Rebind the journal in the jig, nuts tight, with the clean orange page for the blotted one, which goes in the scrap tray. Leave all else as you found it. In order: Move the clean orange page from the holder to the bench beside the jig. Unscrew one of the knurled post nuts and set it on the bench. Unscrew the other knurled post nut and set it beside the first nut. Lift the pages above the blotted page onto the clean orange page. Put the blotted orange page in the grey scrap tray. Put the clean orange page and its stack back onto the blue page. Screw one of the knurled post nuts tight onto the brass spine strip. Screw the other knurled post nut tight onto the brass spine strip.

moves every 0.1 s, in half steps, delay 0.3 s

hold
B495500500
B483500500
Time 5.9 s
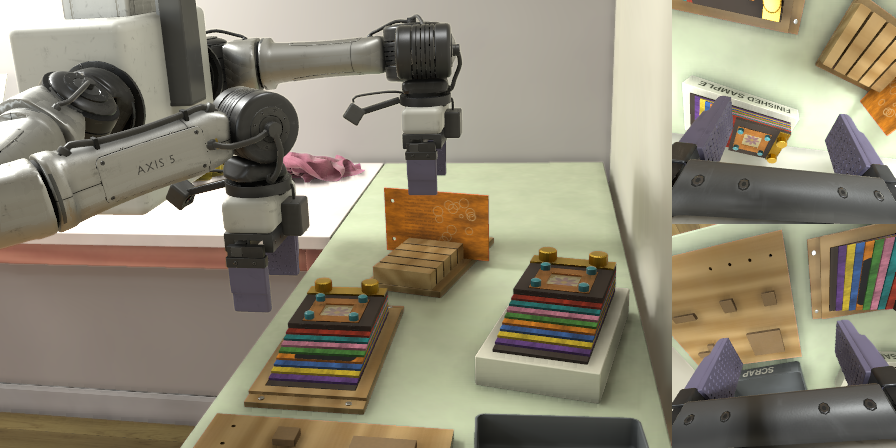C517 R478586467500600500523500597094e407551429 L530579541500600500523500597094e533542622

B470500500
B467500500
B476500500
hold
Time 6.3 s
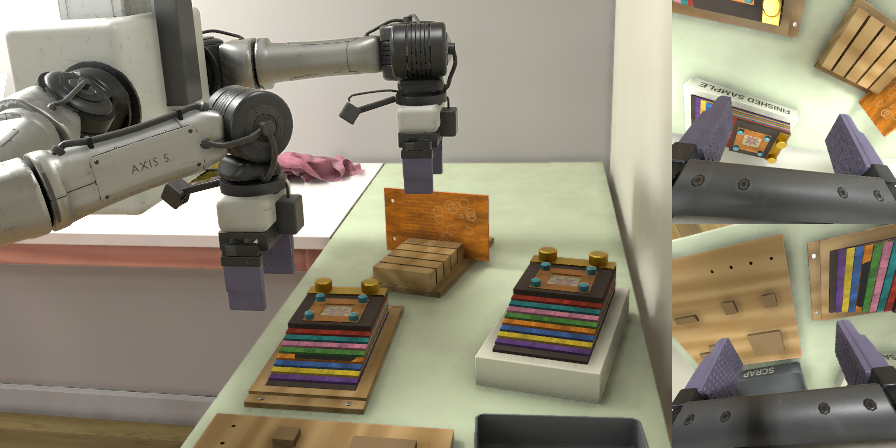C517 R476586467500600500523500597094e405551430 L527579542500600500523500597094e530542623

hold
hold
hold
hold
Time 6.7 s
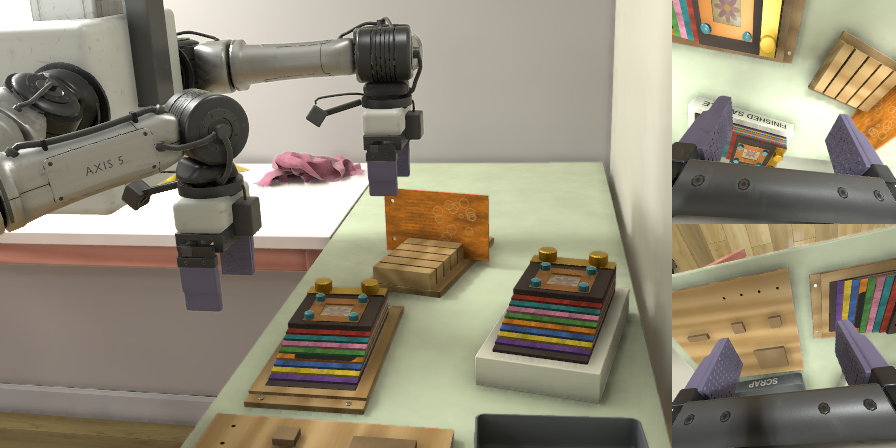C517 R466586470500600500523500597094e395551432 L517579544500600500523500597094e520542625

hold
hold
R503502499500494500476 L503502509500502500460
R504504501500488500500 L508504524500504500460
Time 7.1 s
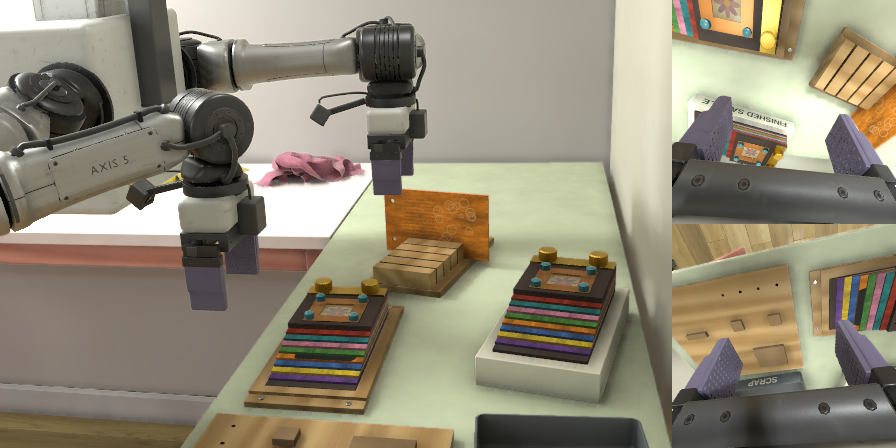C517 R467586469500600500523500597094e395551432 L518579544500600500523500597094e521542625

R509506501500476500500 L519504548500506500460
R511508502500466500500 L526506570500508500500
R515512503500456500500 L533510588500512500500
R518514502500448500500 L536512599500514500500
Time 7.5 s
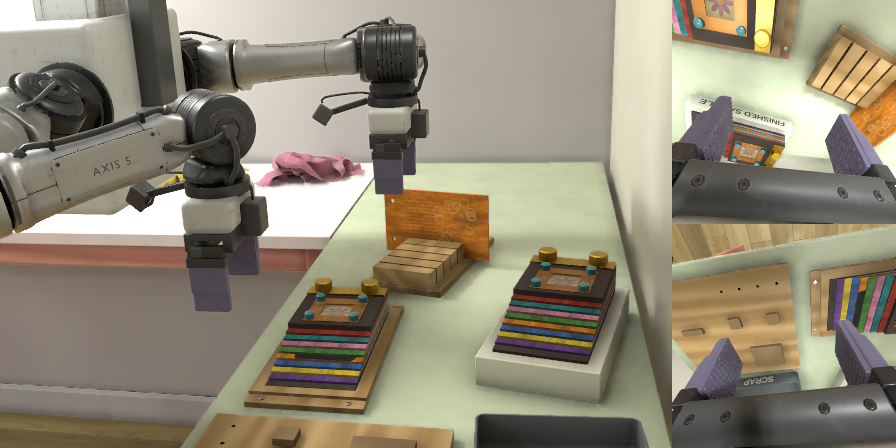C517 R467587469500600500517500598094e396551432 L519580547500600500525500597094e521543627

R519514500500444500500 L538512606502514501460
R519514500500444500500 L538512606502514501460e488504602
R519514500500446500500 L538512606500514500465
R519514500500446500500 L538512603500514500500
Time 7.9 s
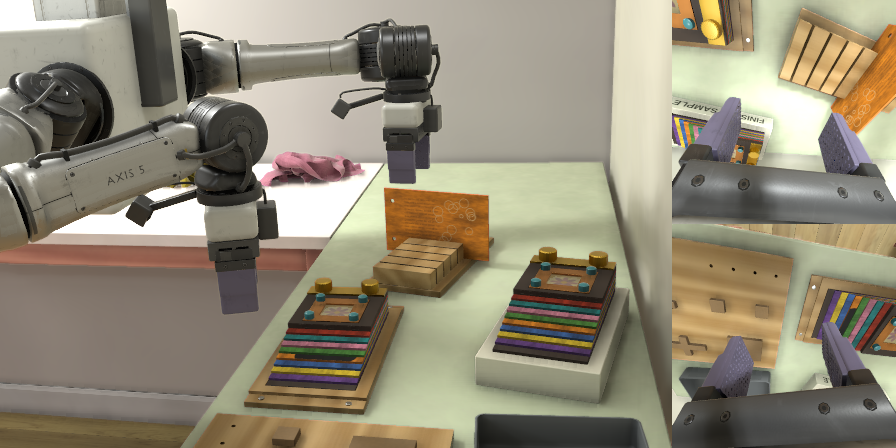C517 R471589470500600500484500599070e399554432 L526582565500600499533501594074e522545644

R519514500498444499500 L536510595500514500500
R519514500498444499500 L529508581501512498500
R519514500500444500500 L521506556501508498500
R519514500500444500500 L513504535502504501500
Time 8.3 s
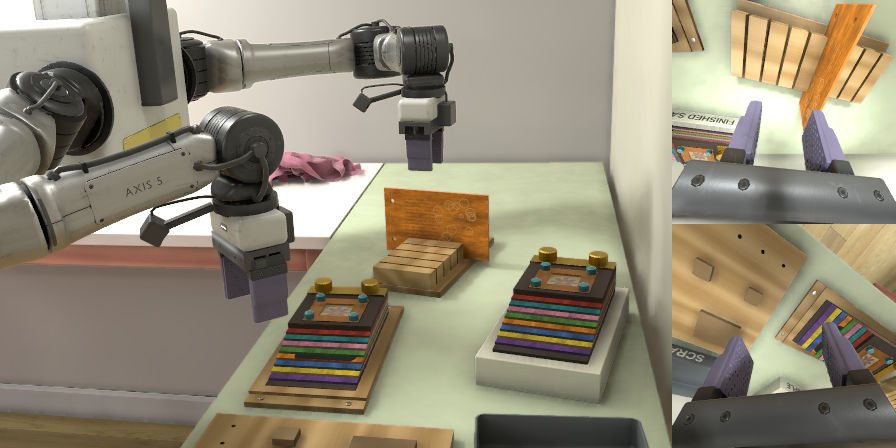C517 R475592470500600500447500585070e403557432 L534584587500600499543501591038e519546665

R519512500500444500500 L506502516
R519512500500446500500
R516512501500452500500 L500500500
R514510500498458499500
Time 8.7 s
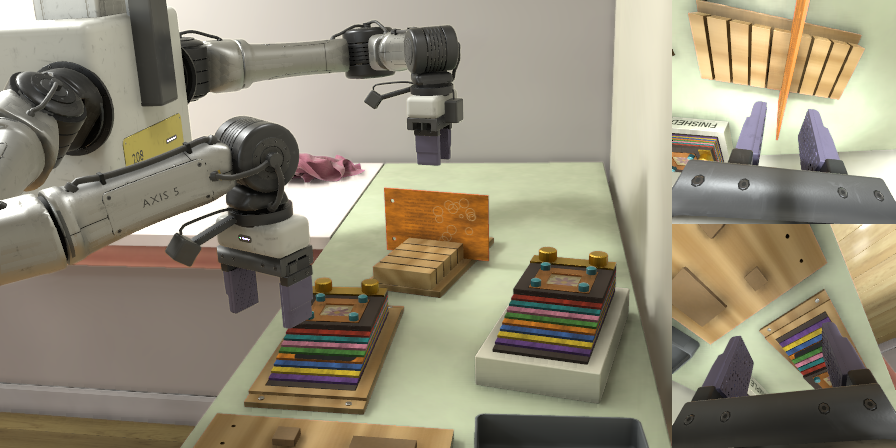C517 R478595470500600500418500558070e406560433 L538585598500600500547500588034e515548675

R512508500498470499500
R507504500500482500500
hold
hold
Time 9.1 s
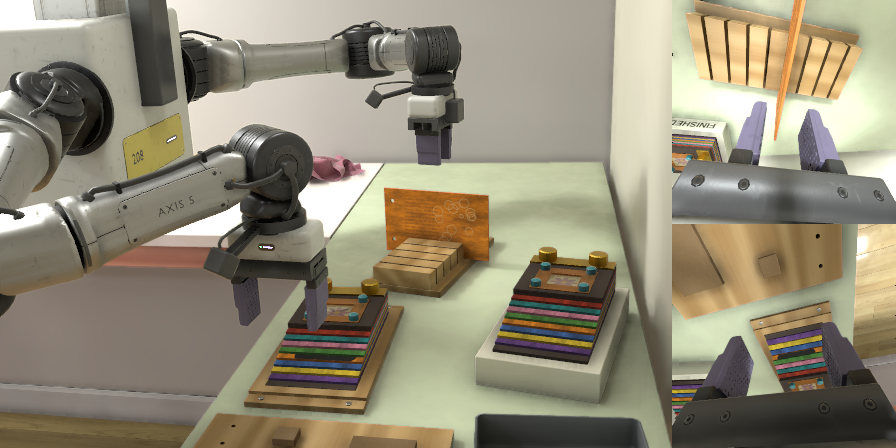C517 R482597470500600500404500528070e409562433 L538585598500600500547500588034e515548676

hold
L490510505500500500487
L478524512
L461542523
L451556528e482520536
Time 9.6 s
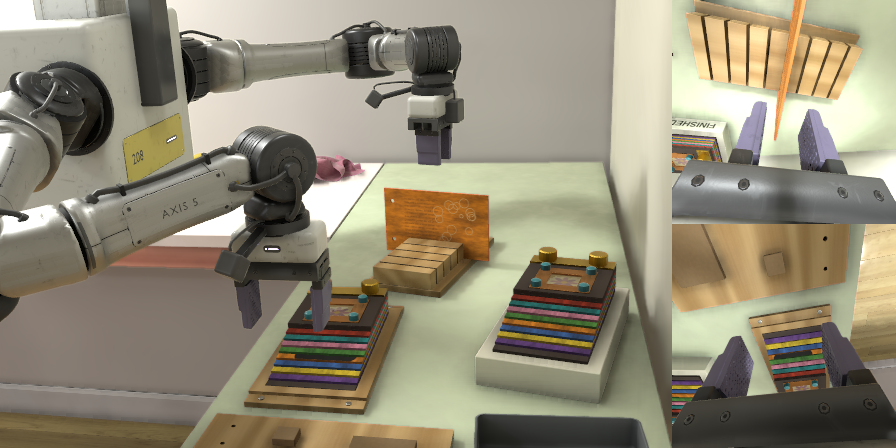C517 R482598470500600500403500523070e410563433 L538585598500600500547500588034e515548676

L455558525
L467552517
L483540508
L496528502
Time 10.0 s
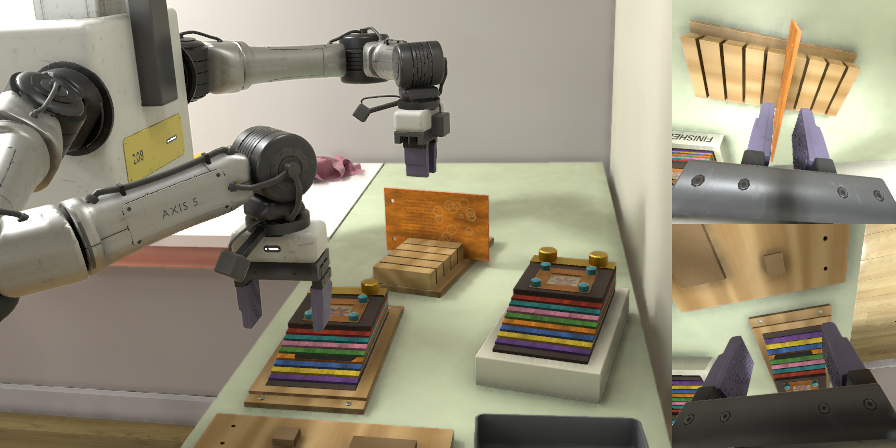C517 R482598470500600500403500523070e410563433 L531593602500600500547500588021e512551681

L500514500
hold
hold
L500500500500498500478
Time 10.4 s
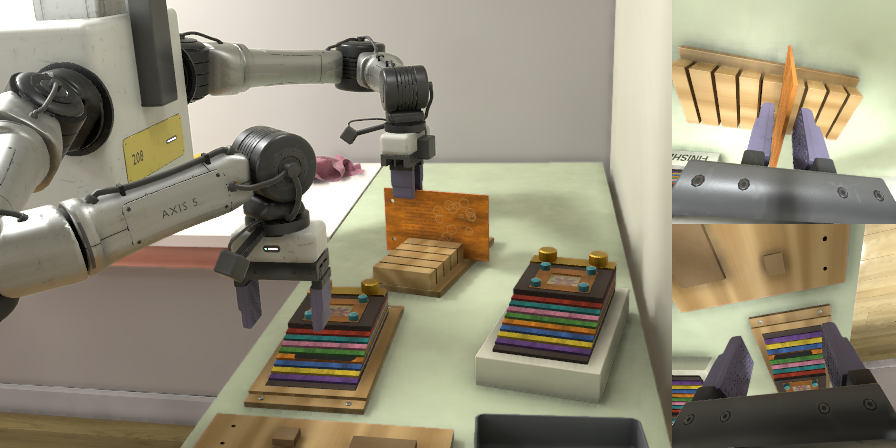C517 R482597470500600500403500523070e410563433 L527601604500600500547500588021e510555684

hold
hold
hold
hold
hold
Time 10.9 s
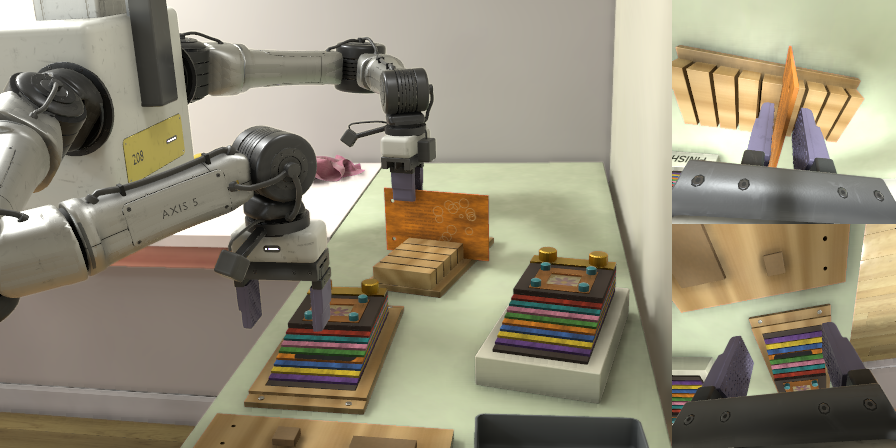C517 R482597470500600500403500523070e410563433 L527602604500600500546500589021e510555684

hold
hold
hold
hold
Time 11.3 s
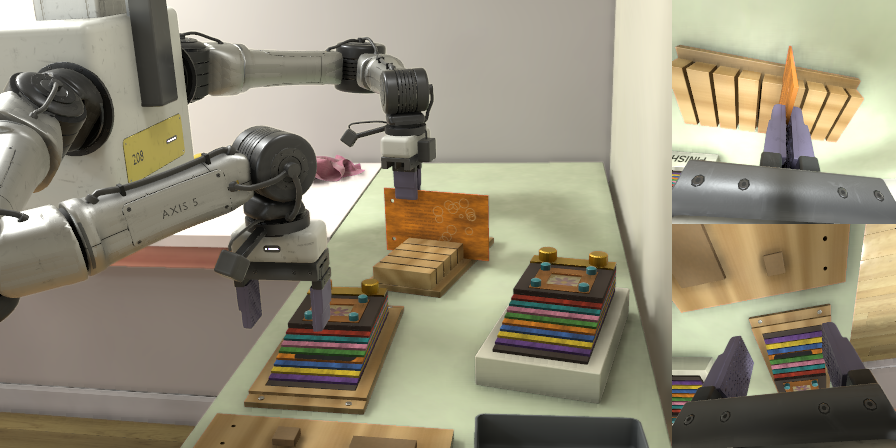C517 R482597470500600500403500523070e410563433 L527602604500600500546500589002e510555684

L500492500
L500482500
L500464500
L501448498500502500500
L502436494500504500500
L500434486500508500500
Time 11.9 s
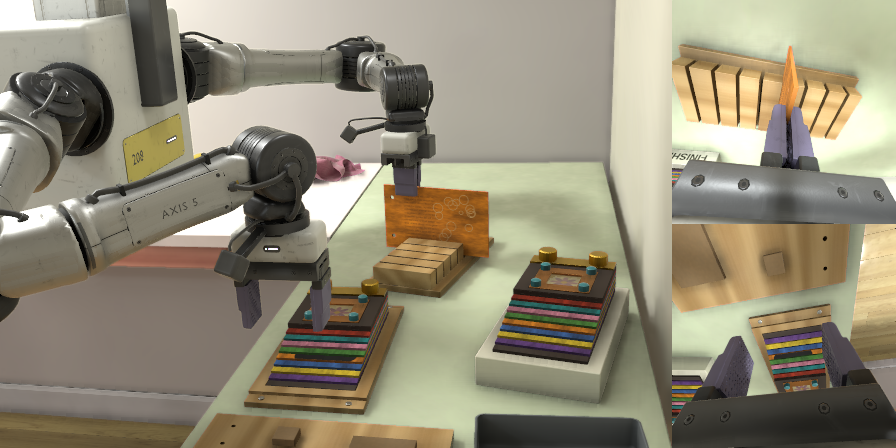C517 R482598470500600500403500523070e410563433 L527600604500600500546500589002e510555684

L500446464499518502500
L498462441499530502500
L497480417498544503500e533488424
L497490402498552503500e533492412
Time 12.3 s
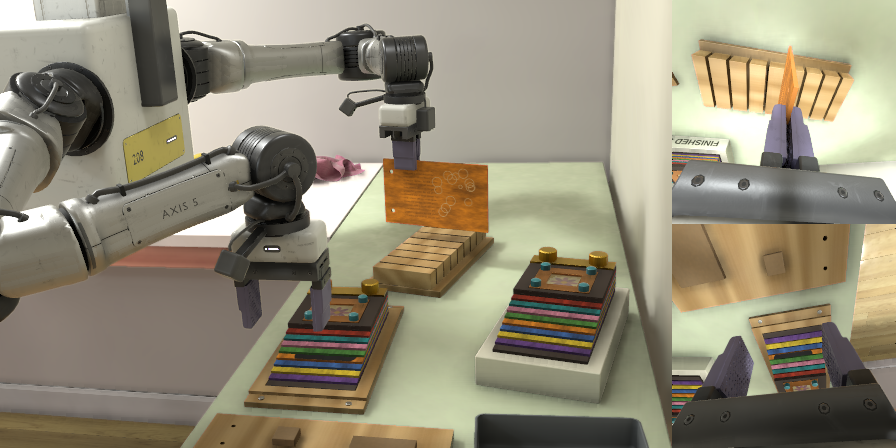C517 R482598470500600500403500523070e410563433 L527587602500600500550500587002e511549683

L497498395498556503500e532494399
Re497498498 L497500395498558503500
L497500395497558505500
L498498394497556505500
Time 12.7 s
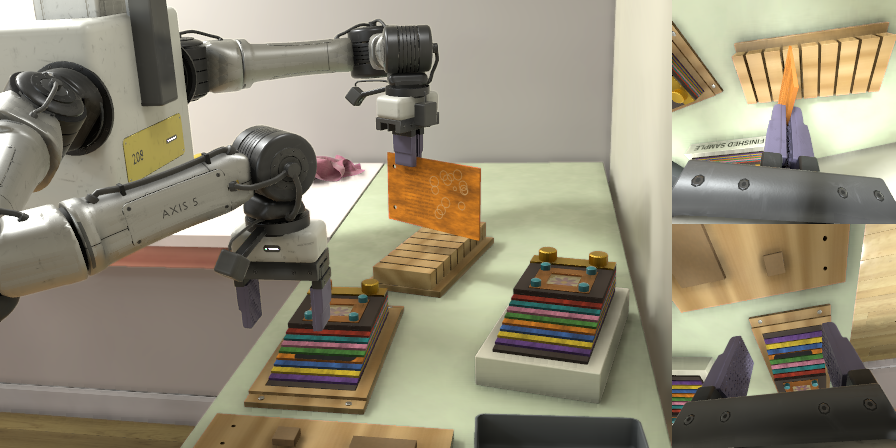C517 R482597470500600500403500523070e410563433 L526583585497600500575502566002e517547668

L496502392498556503500
L495500394498556503500
L495502397497556505500
L498504401497554505500
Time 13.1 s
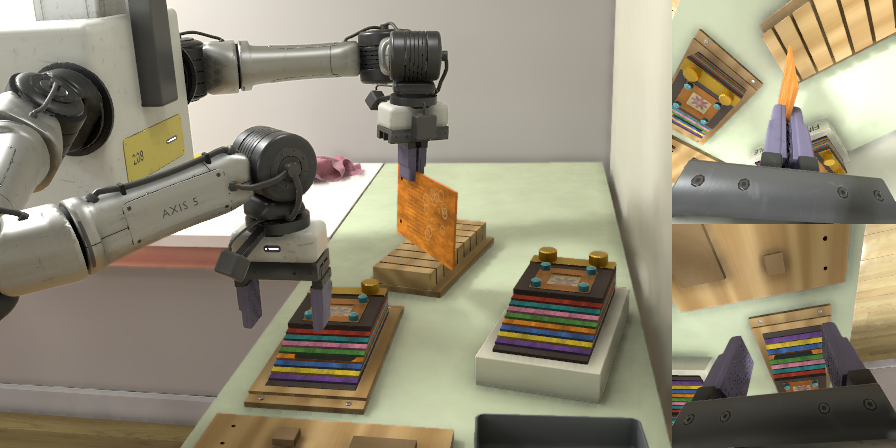C517 R482598470500600500403500523070e410563433 L525583563493600500595506531002e522546647

L499514413497546505500
L500526433497536508500
L503544459500522512500
L506556480501512513500
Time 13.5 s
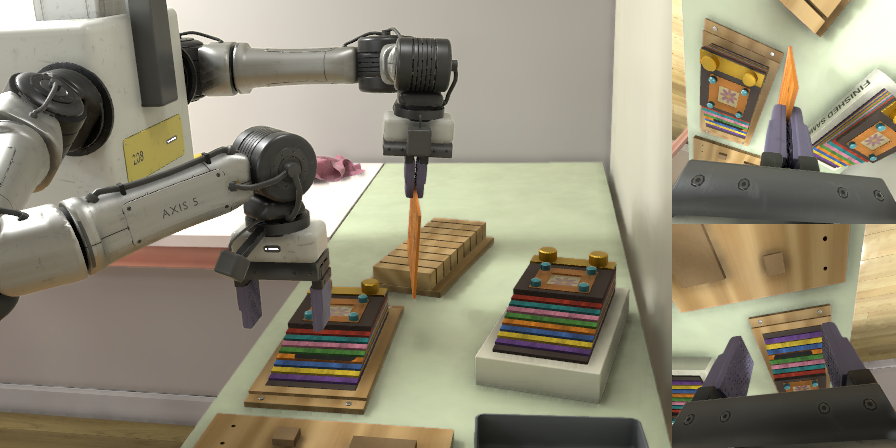C517 R482597470500600500403500523070e410563433 L525584542490599502599510492002e521547624

L506558494503504514500e494528484
L504552498502500511500
L504538501502500508500
L503524499
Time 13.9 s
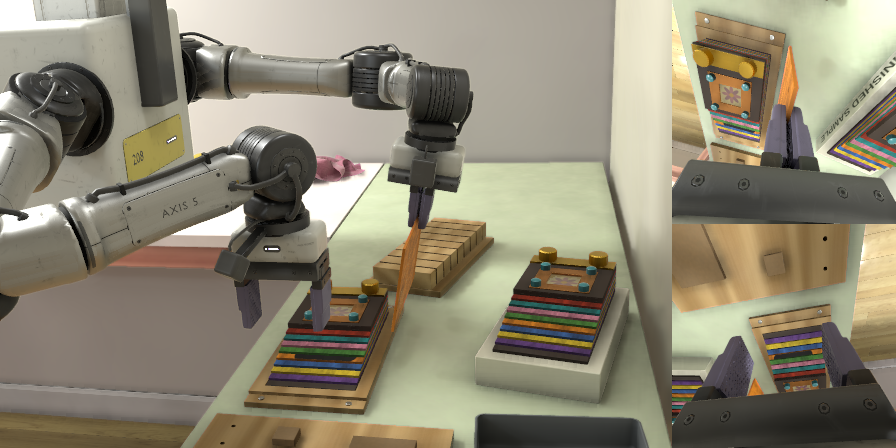C517 R482598470500600500403500523070e410563433 L525593534482598504596518478002e518552613

L503510499501500503500
hold
L500500500
hold
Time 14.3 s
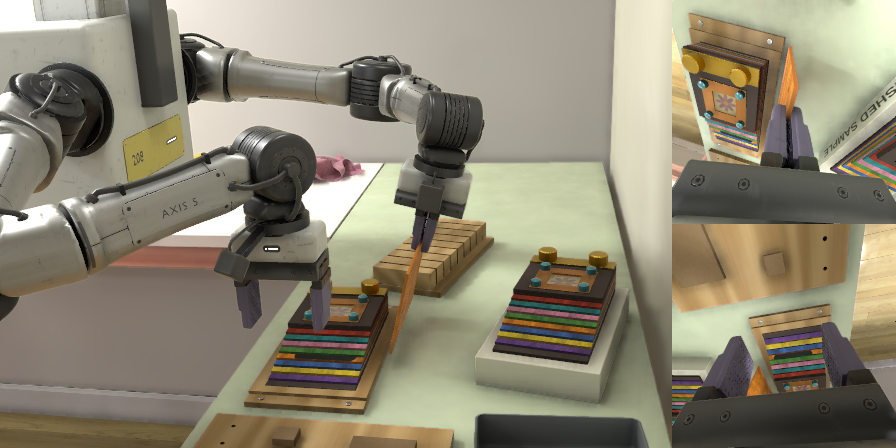C517 R482597470500600500403500523070e410563433 L526600534477597505595524478002e517556611

hold
L503502499501500503500
L503508499502500508500
L507516497502500516500
L509522497504500519500
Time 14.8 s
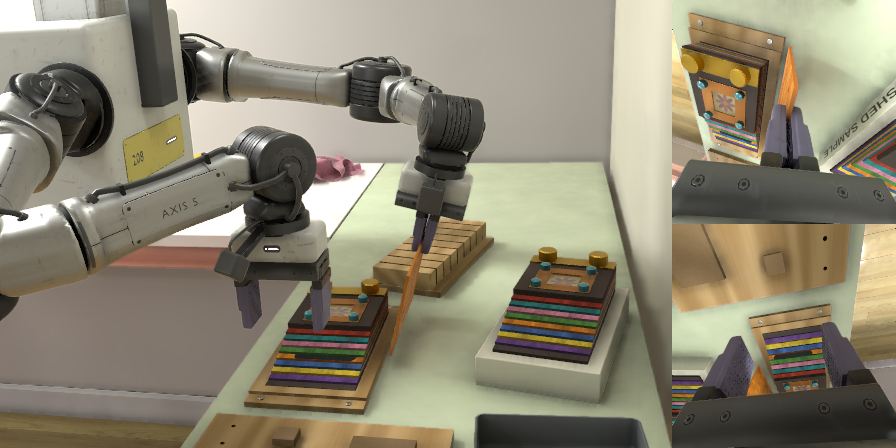C517 R482598470500600500403500523070e410563433 L526600534476597506594524478002e517557611

L512526496506500523500
L510526495506500523500
L509520497504500519500
L506512499502500511540
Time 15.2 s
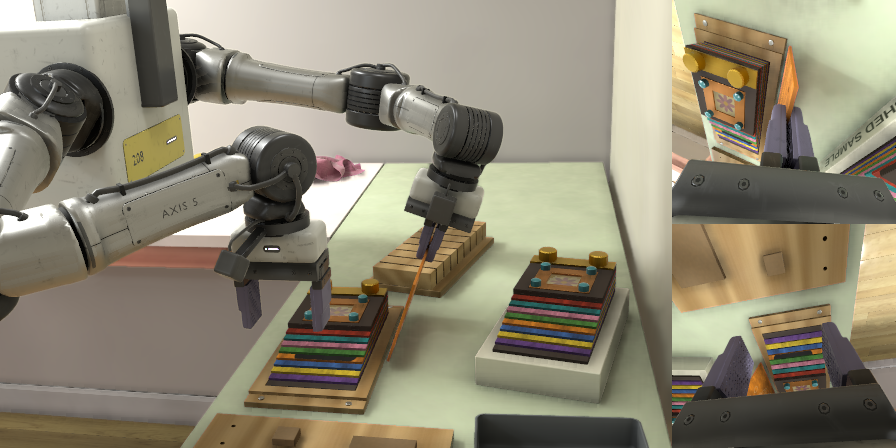C517 R482598470500600500403500523070e410563433 L527604534465593508591536479002e516559608

L503506499501500506540
L500502500500500500540
L500500500500500500540
L500500500500500500540
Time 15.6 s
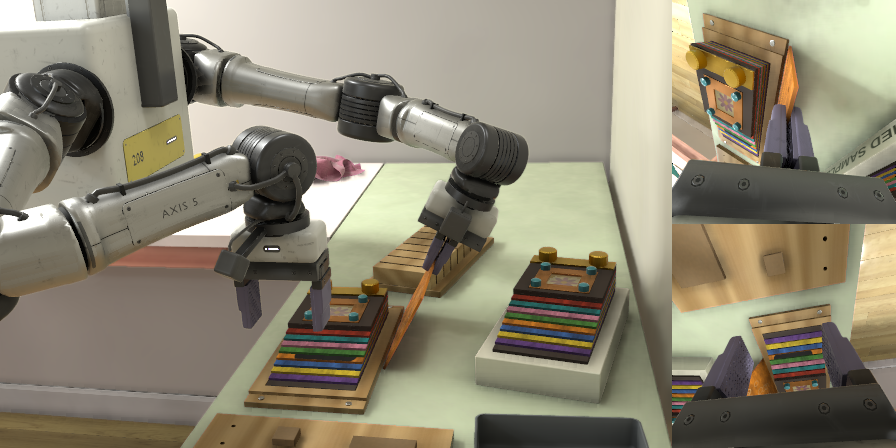C517 R482597470500600500403500523070e410563433 L529608533454588511586547480002e512562601

L500500500500500500540
L500500500500500500540
L500500500500500500540
L500500500500500500538
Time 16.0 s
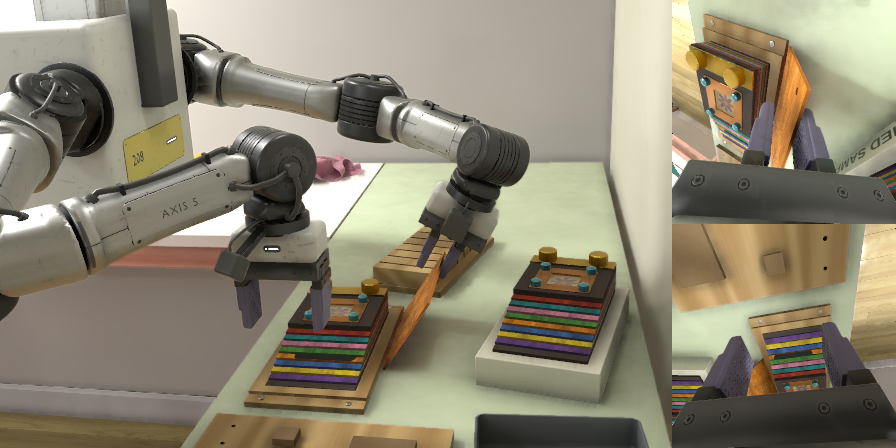C517 R482597470500600500403500523070e410563433 L529608533454588511586547480026e512562600

hold
hold
hold
hold
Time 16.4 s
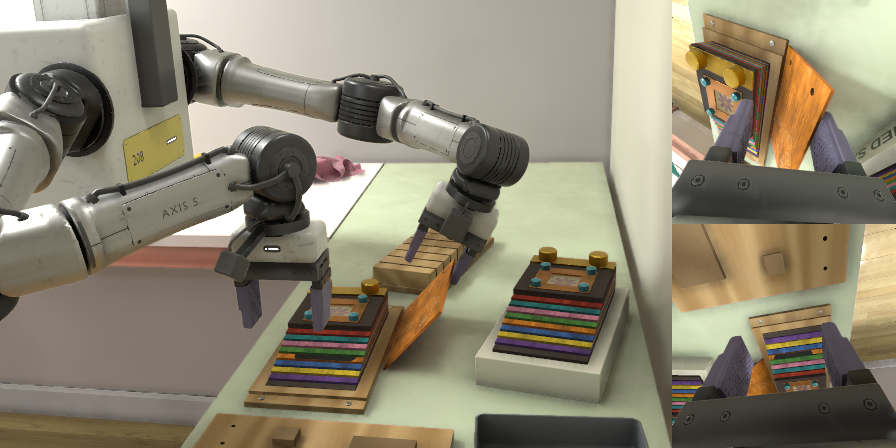C517 R482598470500600500403500523070e410563433 L529608533454588511586547480062e512562600

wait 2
L503506499499500497500
L507512497499500494500
L508518498498500492500
L511520498498500489500
